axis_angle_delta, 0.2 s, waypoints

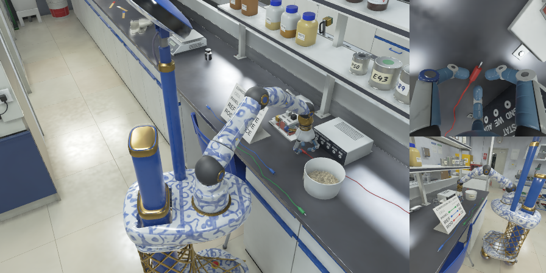R 555 343 846, 11 6 -99, 88 45 12, 32, tips 0 -25 134, 20 12 133, -20 12 133. Base. Camera 2 -956 2022, 4 78 -62, 100 -8 -5

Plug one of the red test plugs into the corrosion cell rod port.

position: 0.0 -0.1 2.3; gripper: 3.0; thumb: 0.0 0.2 -0.1; index: 0.1 0.0 0.0; middle: 0.0 0.0 0.0
